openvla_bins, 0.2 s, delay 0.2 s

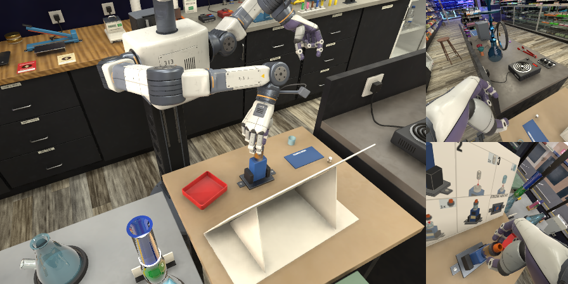R 148 12 905, 4 77 64, -50 57 -65, 35, tips 15 22 124, 24 72 125, 6 72 125, -10 41 66, -22 40 59. L 330 -298 983, 19 96 19, -95 22 -21, 31, tips 15 -15 125, 15 -79 125, 6 -43 75, -10 -40 66, -21 -39 60. Base. Camera 743, -4 -77 -64

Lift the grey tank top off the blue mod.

128 128 128 128 128 128 94 128 128 128 128 128 128 128 128 128 128 128 128 128 128 128 128 128 128 128 128 128 81 128 128 128 128 128 128 128 128 128 128 128 128 128 128 128 128 128 128
